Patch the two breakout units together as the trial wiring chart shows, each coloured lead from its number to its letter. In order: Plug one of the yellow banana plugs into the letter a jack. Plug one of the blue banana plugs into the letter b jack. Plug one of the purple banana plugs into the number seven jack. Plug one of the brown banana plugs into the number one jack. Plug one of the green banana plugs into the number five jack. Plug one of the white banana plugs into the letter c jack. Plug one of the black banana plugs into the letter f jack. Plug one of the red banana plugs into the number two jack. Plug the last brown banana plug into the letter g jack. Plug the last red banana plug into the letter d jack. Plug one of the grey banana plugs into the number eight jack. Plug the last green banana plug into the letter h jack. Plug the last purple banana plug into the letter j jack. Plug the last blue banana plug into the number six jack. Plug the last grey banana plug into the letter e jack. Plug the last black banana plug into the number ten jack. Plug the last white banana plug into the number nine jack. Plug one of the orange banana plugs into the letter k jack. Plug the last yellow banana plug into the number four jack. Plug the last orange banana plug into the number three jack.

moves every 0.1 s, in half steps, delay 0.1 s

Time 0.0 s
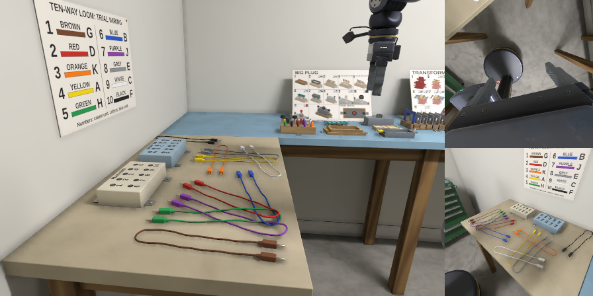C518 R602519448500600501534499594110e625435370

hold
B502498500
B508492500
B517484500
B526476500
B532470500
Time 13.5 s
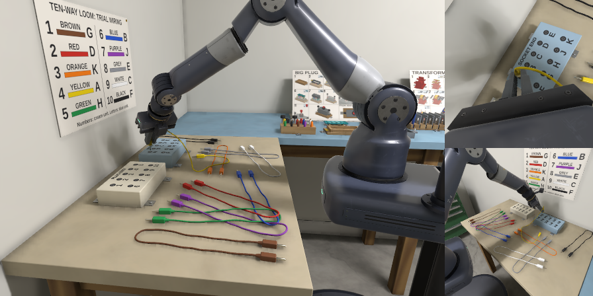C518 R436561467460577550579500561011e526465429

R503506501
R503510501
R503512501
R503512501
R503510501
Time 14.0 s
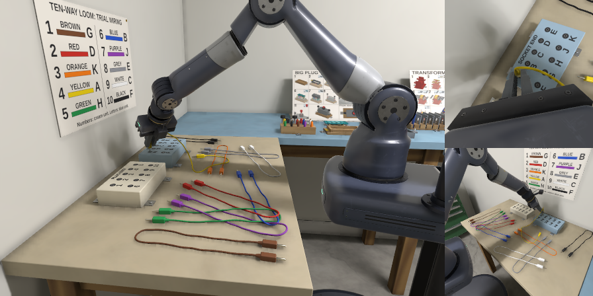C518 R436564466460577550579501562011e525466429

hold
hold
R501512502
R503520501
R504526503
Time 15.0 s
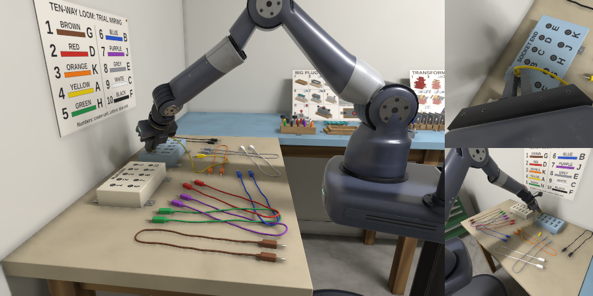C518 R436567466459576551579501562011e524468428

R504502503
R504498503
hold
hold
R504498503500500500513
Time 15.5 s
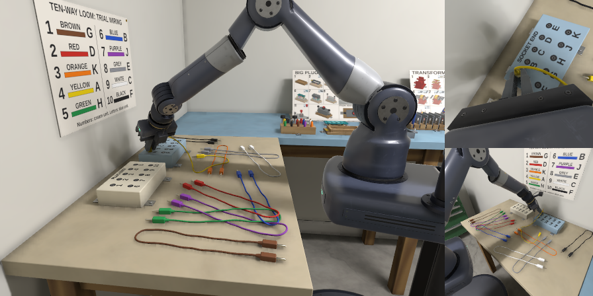C518 R436567466460577550579500562011e524468429

hold
hold
R502498499
R504490495
R509478491
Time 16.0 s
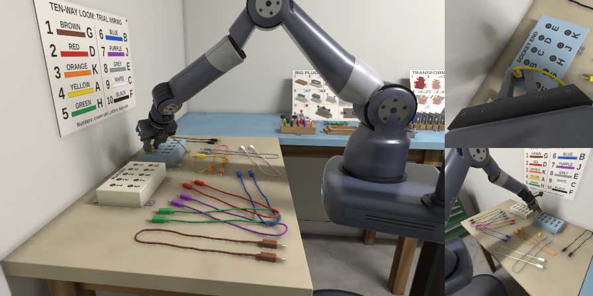C518 R436566466460577550579500562024e524467429

R519464485501498502500
R531450477501494502500
R540444472505488497500
R546446471511480487500
R553452472520472478500
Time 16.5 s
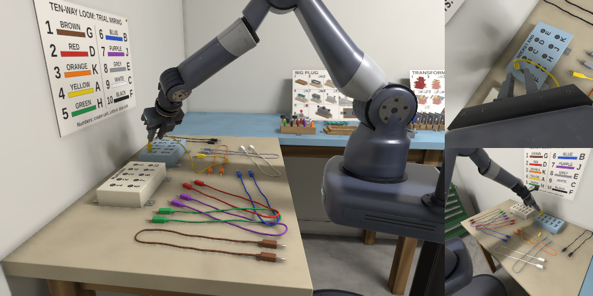C518 R443555461458576550574497567024e532458426

R559458471525464471500
R565466472529458464500
R569474472530456459500
R572482473529456457500
R572488473528456458500
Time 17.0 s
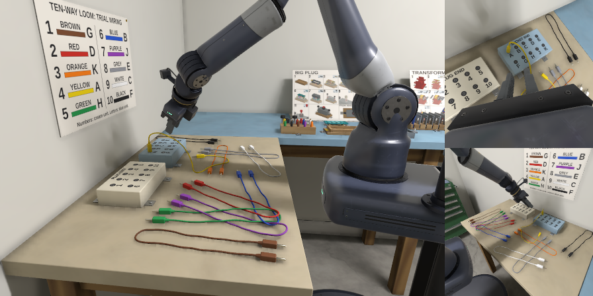C518 R461546452463575555534456583024e547446420

R571496476527456456500
R571500476527458456500
R569504477527458456500
R569506477526456455500
R567508478524458456500
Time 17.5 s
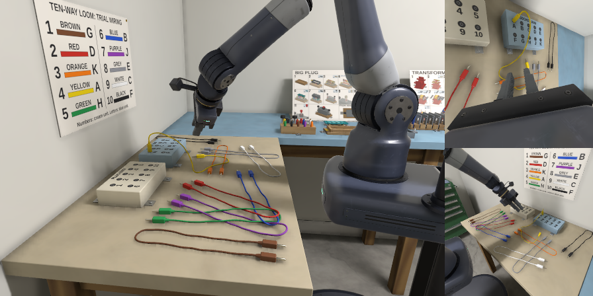C518 R478546445470574560484434574024e555442416

R567508478526456455500
R564508480524458456500
R562510481523458454500
R559514482523458454500
R558520481524458451500
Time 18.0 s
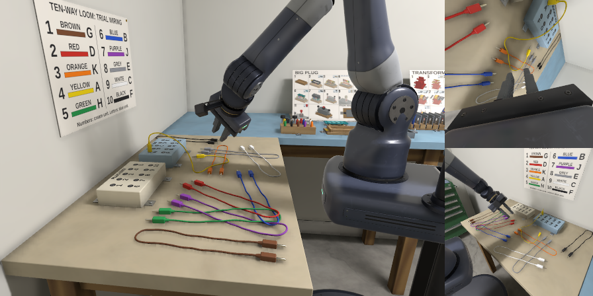C518 R496549439476571566427442536024e561440412

R552524484522460452500
R547530486522460452500
R539538488524464451500
R533544489524466451500
R525550491520472457500
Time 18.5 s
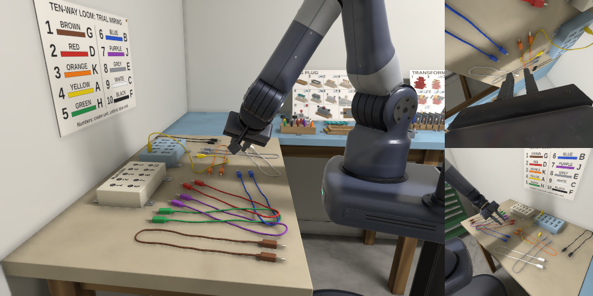C518 R507557435482566573403474499024e557442406

R519552497514482467500
R511550499510490476500
R504540500506496486500
R503526501502500492500
hold
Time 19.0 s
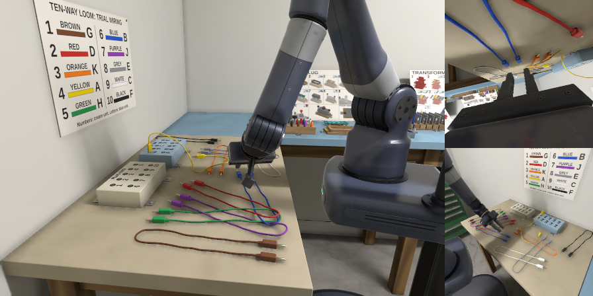C518 R511570433488561578401500485024e542453398

hold
hold
R498510510497500499500
R495520521496500500500
R492526532494498501500
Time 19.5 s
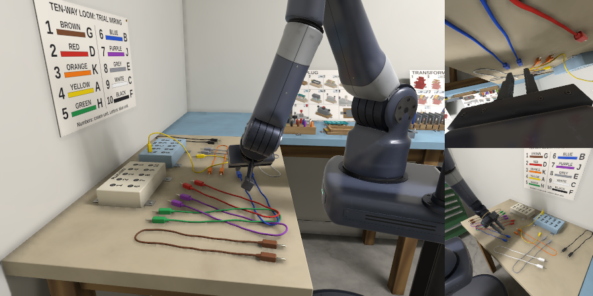C518 R510572436489563577401500485024e540454399

R493528533496498500500
R495528530496500500500
R498524522496500500500
R499516514
R500512509
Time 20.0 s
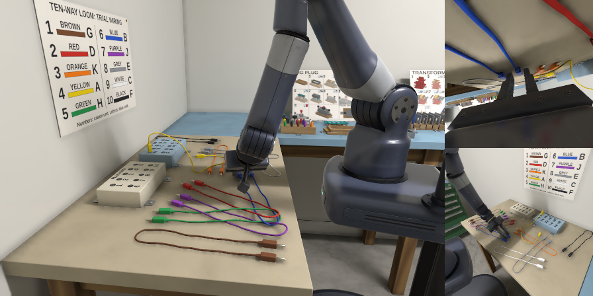C518 R508579442488565575401500485024e534458403

hold
hold
R501502502500500500476
hold
hold
hold
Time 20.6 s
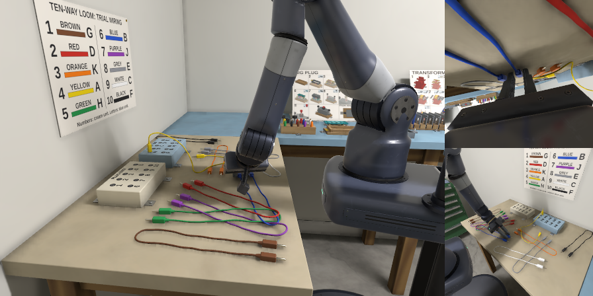C518 R508580442488565575401500485012e533459403

hold
hold
R502498504
R502484504
R499466503498500501500
R491448505492504502500
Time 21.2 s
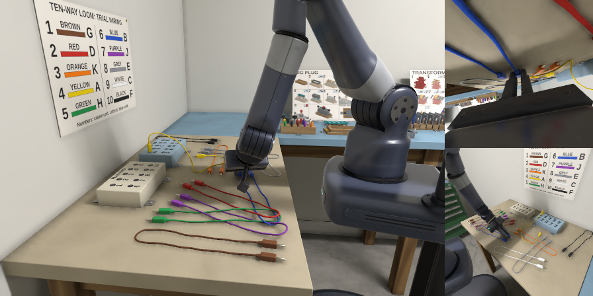C518 R508576443488566574401499485011e536456405

R484436508487508505500
R474432516476514510500
R463432520465520514500
R444430527455526517500
R429430533451530519500
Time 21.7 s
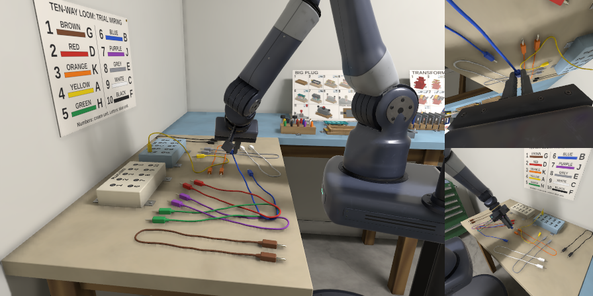C518 R499558447491582556401488502011e555442417

R417434540448530521500
R411444541446530522500
R405452543446530522500
R403460543446530522500
R401470544446530522500
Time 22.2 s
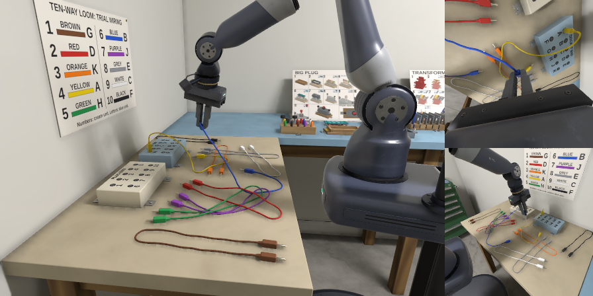C518 R475543459483597514410479538011e555443431

R400478546446530522500
R398488547446530522500
R397498545446532522500
R404516542448530521500
R419534536454526520500
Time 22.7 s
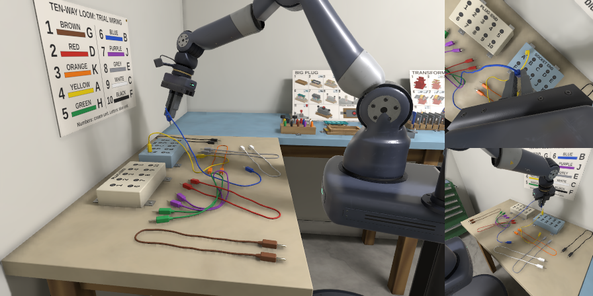C518 R448542472463590475429490569011e539458449

R442548526463522515500
R461556516474516511500
R477558508486510508500
R488554502493504504500
R497544499
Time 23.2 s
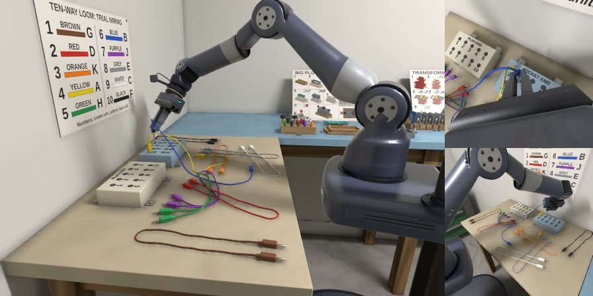C518 R437556476451579462438500579011e531473459

R500532500
R503516501
hold
hold
hold
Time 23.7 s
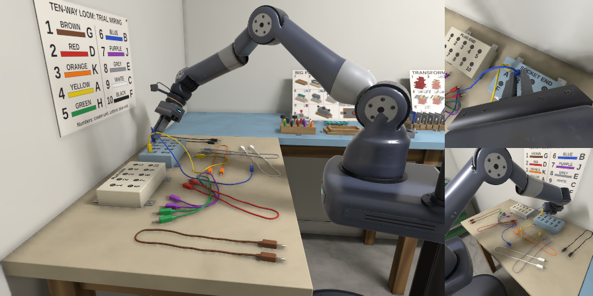C518 R437561477451578462438500579011e530475460

hold
hold
R501498497
hold
hold
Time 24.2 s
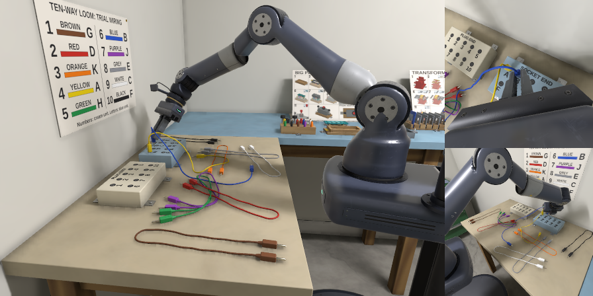C518 R437561476451579462438500579011e530475460

hold
hold
hold
hold
hold
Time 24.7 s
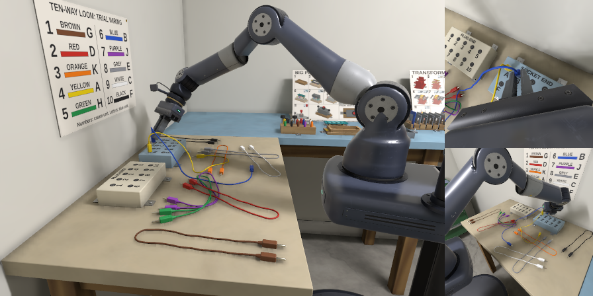C518 R437561476451579462438500579011e530475460

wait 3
R502498499493500508500
R501498497488500516500
R502502499490502512500
R502504499
R501506497
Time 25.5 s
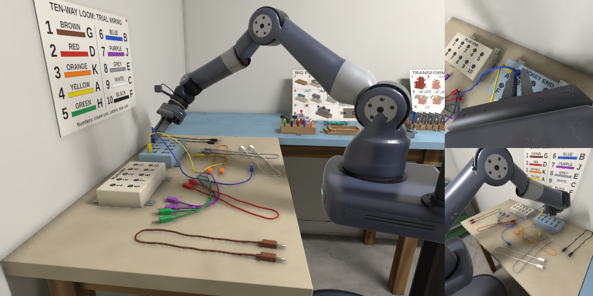C518 R437562476446572458439500579011e530476462

R502508499
R502510499
R502512499
R500510500
hold
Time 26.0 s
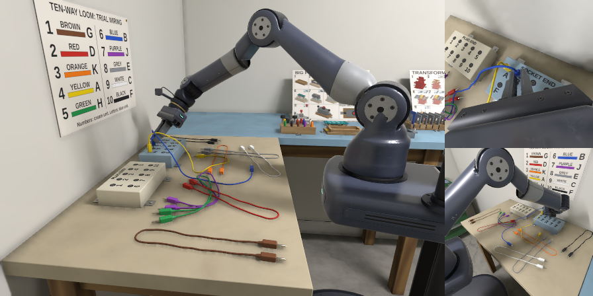C518 R437564476446572457439500579011e530477462

R500504500
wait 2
R499512498
R499522498
R500528500
R500532500
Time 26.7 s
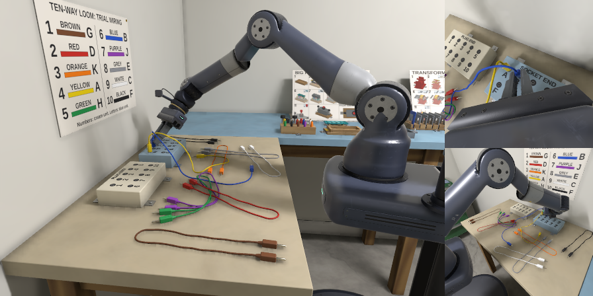C518 R437565476446572457439500579011e529478462

R500536500
R500536500503500496500
R502516499
R502508499
R502502499
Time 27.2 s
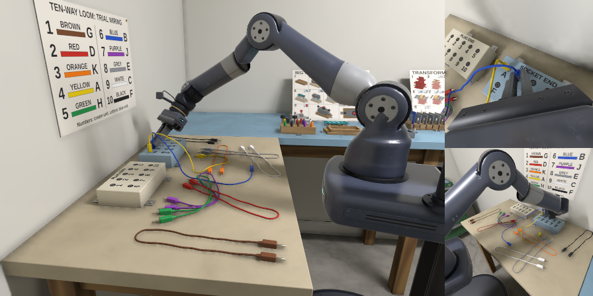C518 R437567476445571457438500579011e529479463

R503498501
hold
hold
R503496501500500500513
hold
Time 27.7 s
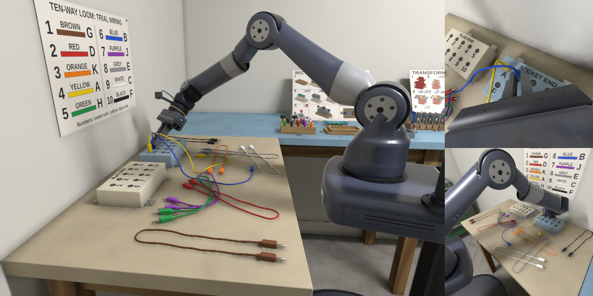C518 R437567476446572457438500579011e529478462

hold
R502498499
R505492502
R512478505500502500500
R522460504503504501500
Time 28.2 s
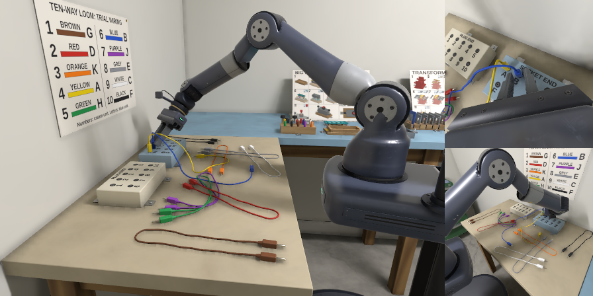C518 R437565476446572457439500579024e530477462

R533444498
R538438487510498497500
R540442472524490490500
R539450454539482484500
R538460439548476479500
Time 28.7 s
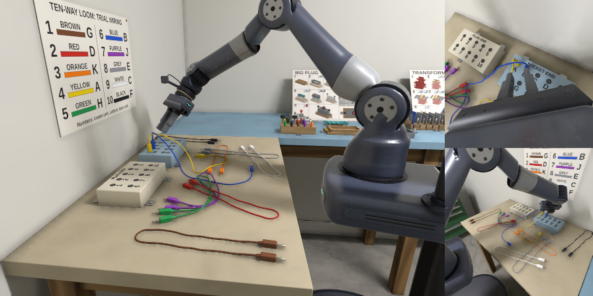C518 R446551473450580466436493576024e539460452

R536472431554472478500
R536480427559468480500
R535488425560466484500
R532494424559464487500
R530498425555460489500
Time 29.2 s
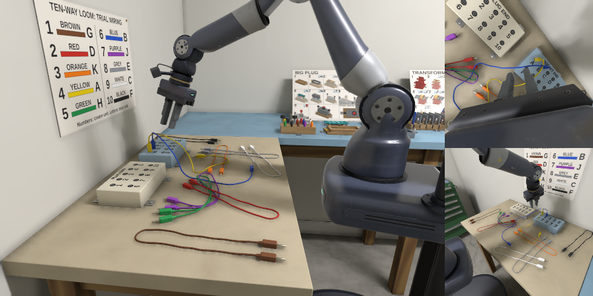C518 R454545455469595497417474550024e544450435

R529500426554458492500
R530504428554456494500
R530506428553452497500
R528506429549450499500
R525508428546448501500
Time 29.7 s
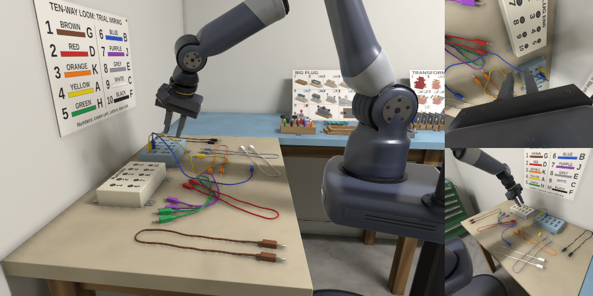C518 R462546432467587536406468492024e550445415

R526510430542446503500
R526512430539442504500
R526518430536440504500
R524526431535440502500
R523538436531442499500
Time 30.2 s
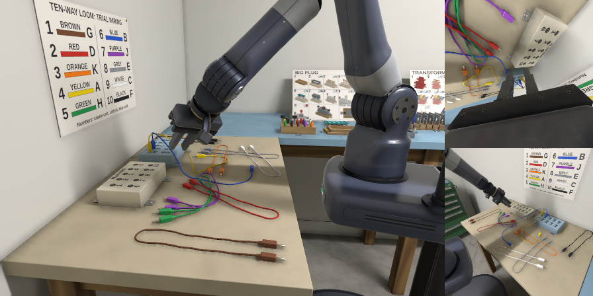C518 R469550412443571542426479436024e553444404

R518550445525444496500
R515556460520456494500
R511560474513472491500
R506554486509484491500
R502542495505494493500
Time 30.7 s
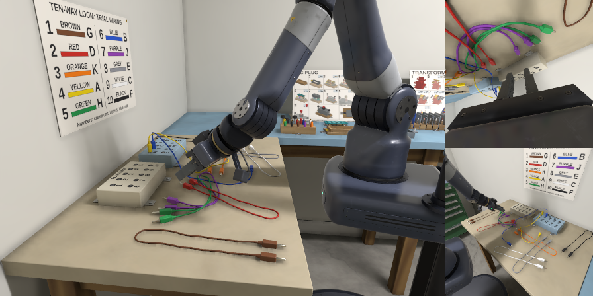C518 R472563401432567531455497411024e548449398

R502526499
R503510501499500498500
hold
hold
hold
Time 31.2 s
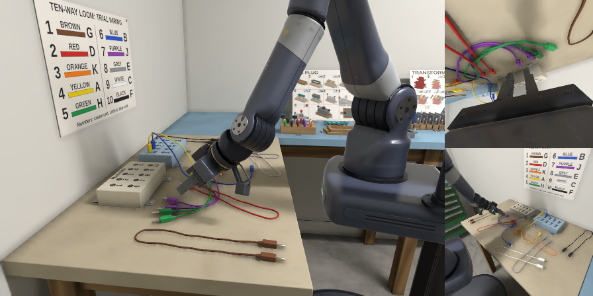C518 R473570400434568531458500409024e544452396

hold
hold
R500498504
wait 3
R488512507
R474526511499500498500
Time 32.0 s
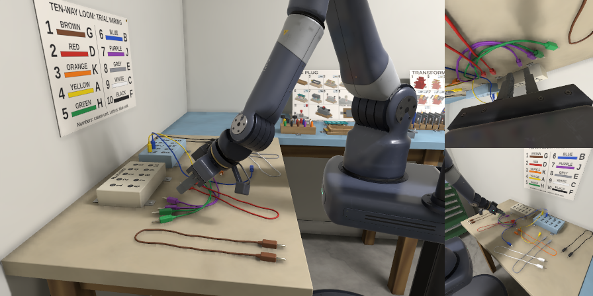C518 R472570400434568531458500409024e542453396

R467534515
R469532514
R479526511
R489518506
R497510504
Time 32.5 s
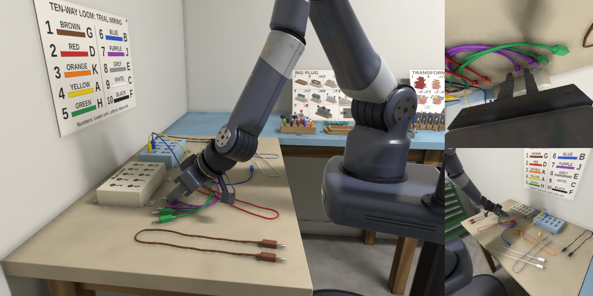C518 R465578403435569531458500409024e534460397

hold
hold
hold
R501498502499500498476
hold
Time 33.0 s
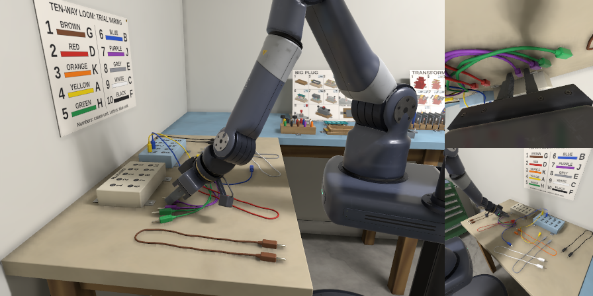C518 R464579403435570531458500409018e534460397

R501498502500500500500
R503498501
hold
hold
R501488502499500503500
R499472503498500505500
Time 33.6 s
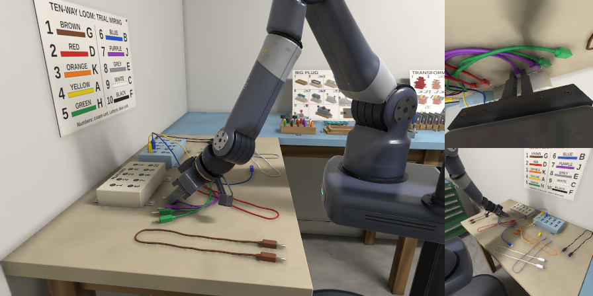C518 R464578403435569530458500409011e534460397

R497458504494508506500
R496456505487522505500
R491458505477534503500
R489462506469544501500
R489470506463550499500
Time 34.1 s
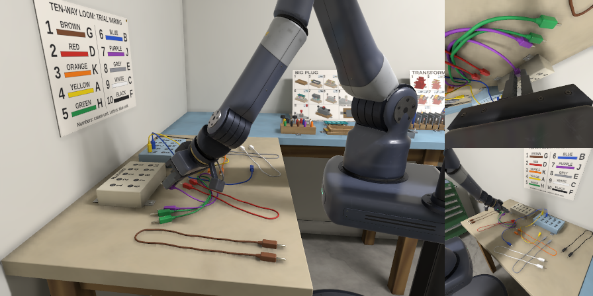C518 R462569404438571533442487420011e539455399

R489474506458552497500
R489478506454550495500
R488478507452548496500
R487480505450548495500
R487480505448546496500
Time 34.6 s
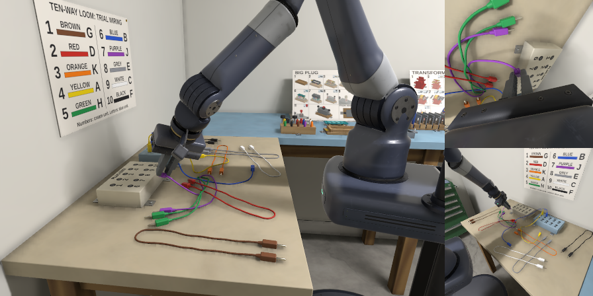C518 R458562405457587524412464470011e542451406

R488482507446544497500
R488482507446542497500
R485484506444542498500
R485484506444542498500
R483484507445540500500
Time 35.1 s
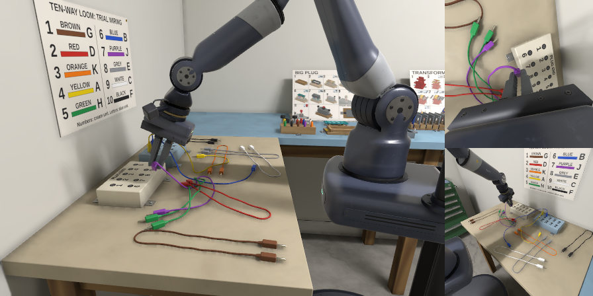C518 R454558407463593497409464520011e542450414

R483486507445540502500
R480486506443540503500
R479486507445538502500
R473488510447538503500
R470490511454534506500
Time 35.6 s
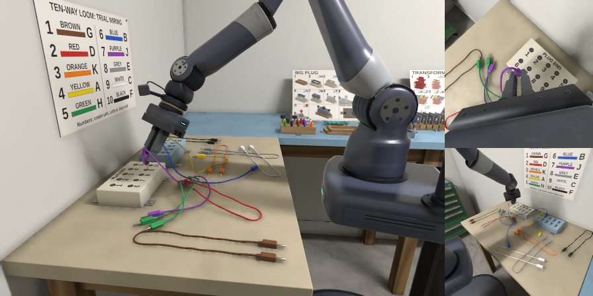C518 R448554409453581464428488568011e540452425

R468500512466526504500
R466514513479518502500
R472526511
R485528506497504499500
R496520502499502498500
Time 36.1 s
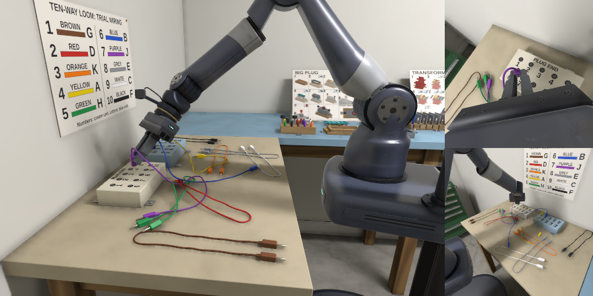C518 R440559412446573458438500579011e533458428

R503508501
R503500501
hold
hold
hold
hold
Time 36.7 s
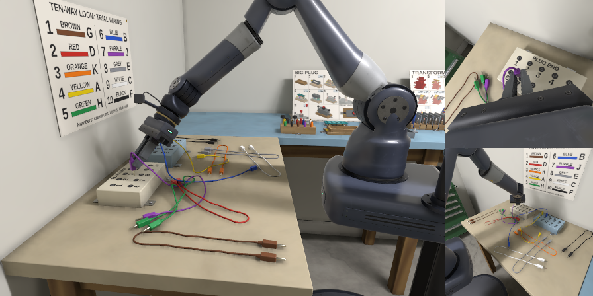C518 R440560412446573458439500579011e532458428

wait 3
R505502502496500502500
R508506502494500506500
R506508503
R505510502
R503510501
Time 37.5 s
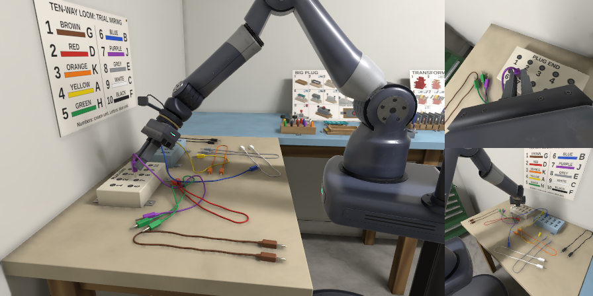C518 R441562413445571456439501579011e532459429

R502510499
R502510499
R503512501
R501510502
R501506502
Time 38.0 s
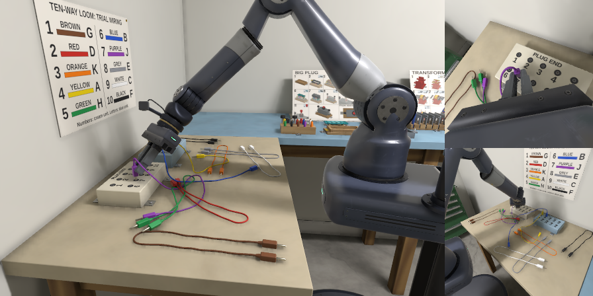C518 R441564412445571456438501579011e530460430

hold
hold
R500514500
R500522500
R501528502
R501532502
